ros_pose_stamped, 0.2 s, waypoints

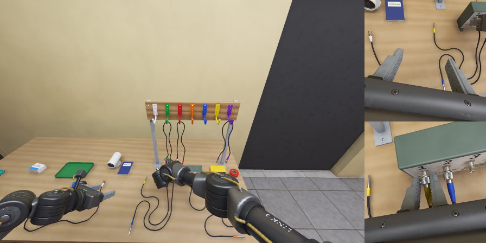R 654 89 74, 59 -3 -81, -1 -100 3, 18. L 492 348 209, 67 -23 -71, -33 -95 0, 75. Base. Head 0 31. Camera 140 1 787, 85 0 -52, 0 -100 0
right_pose: {position: {x: 0.6536, y: 0.0890, z: 0.0741}, orientation: {x: 0.951, y: -0.001, z: 0.310, w: 0.014}}
right_gripper: {position: 0.0181}
left_pose: {position: {x: 0.4916, y: 0.3484, z: 0.2088}, orientation: {x: 0.911, y: -0.152, z: 0.378, w: 0.065}}
left_gripper: {position: 0.0748}
base: {forward: 0.0000, left: 0.0000, turn_left: 0.000}
head: {pan: -0.001, tilt: 0.549}

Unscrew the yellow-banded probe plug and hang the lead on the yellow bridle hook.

right_pose: {position: {x: 0.6548, y: 0.0859, z: 0.0804}, orientation: {x: 0.949, y: -0.023, z: 0.309, w: -0.051}}
right_gripper: {position: 0.0180}
left_pose: {position: {x: 0.4917, y: 0.3482, z: 0.2086}, orientation: {x: 0.911, y: -0.153, z: 0.378, w: 0.065}}
head: {pan: -0.004, tilt: 0.551}
